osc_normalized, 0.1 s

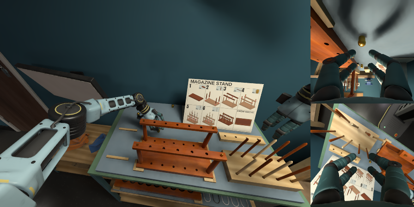R 431 -372 1086, 0 1 -100, -50 87 0, 27, tips 19 -21 131, 19 22 131, -19 21 131, -19 -21 131. L 571 36 863, -7 -61 -79, 99 -11 0, 28, tips 19 22 131, 19 -22 131, -19 -22 131, -19 22 131. Base. Head 7 41. Camera 138 10 1418, 75 10 -66, 13 -99 0

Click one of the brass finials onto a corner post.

[0.000, 0.000, 0.000, 0.000, 0.000, 0.000, 0.52, 0.000, 0.000, 0.000, 0.000, 0.000, 0.000, 0.000, 0.000, 0.000, 0.000, 0.000, 0.000, 0.000, 0.000, 0.000, 0.000, 0.000, 0.000, 0.50, 0.000, 0.000, 0.000, 0.000, 0.000, 0.000, 0.000, 0.000, 0.000, 0.000, 0.000, 0.000, 0.000, 0.000, 0.000, 0.000, 0.000]
